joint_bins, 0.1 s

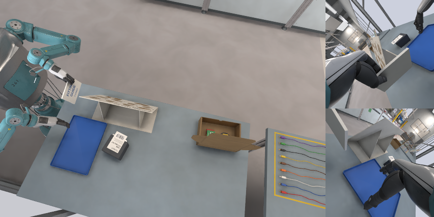R joints 59 50 -42 126 55 -88 38, 473 -200 1013, 0 0 -100, 94 34 0, 96, tips 16 -12 123, 21 104 125, 4 107 125. L joints 70 22 -60 136 25 -116 69, 442 60 1059, 26 -2 -97, -96 10 -26, 2, tips 16 -33 123, 17 -50 124, 4 -48 124. Torso joints 301. Base. Camera 1122 -356 2056, -8 39 -92, 96 28 3

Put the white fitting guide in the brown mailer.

128 128 128 128 128 128 128 255 128 128 128 128 128 128 128 128 128 128 128 128 128 128 128 128 0 128 128 128 128 128 128 128 128 128 128 127 145 123
